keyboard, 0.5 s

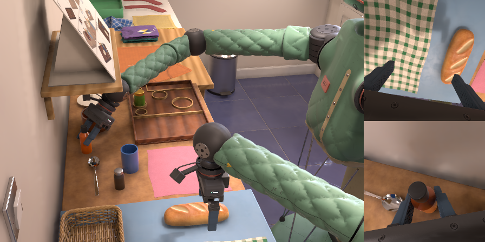R -327 857 1177, -54 69 -48, -66 1 75, 37. L 81 753 747, 0 100 0, -14 0 99, 110. Base. Camera 915, 1 55 84, 100 -2 0

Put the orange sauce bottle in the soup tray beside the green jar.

R> d34 r28 w30 q4 x6
